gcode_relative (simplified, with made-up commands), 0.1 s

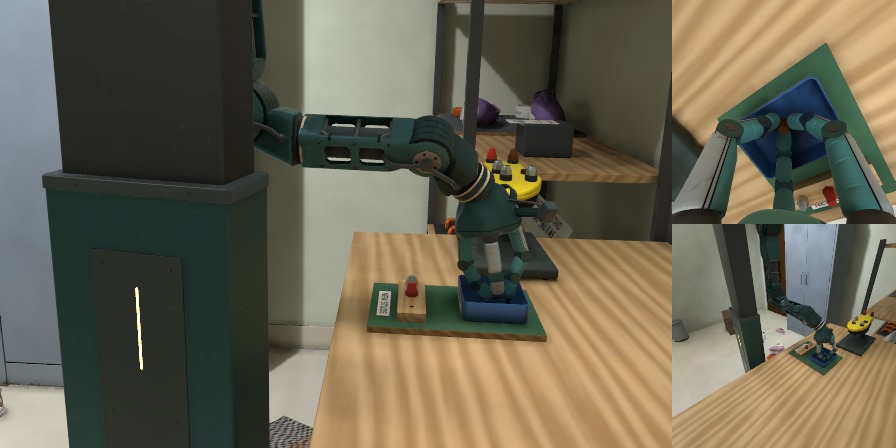R 163 -378 857, 5 -20 -98, -60 77 -19, 11, tips 0 -15 152, 11 7 152, -12 7 152. Base. Camera -832 -432 1207, 93 28 -25, 29 -96 1

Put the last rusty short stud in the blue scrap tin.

G91 G1 X-0.4 Y-0.4 Z0.4 A0.0 B0.0 C0.0 S0.0
M100 (thumb) 0.0 -4.4 2.4
M100 (index) 4.5 3.5 3.4
M100 (middle) -4.5 3.5 3.4
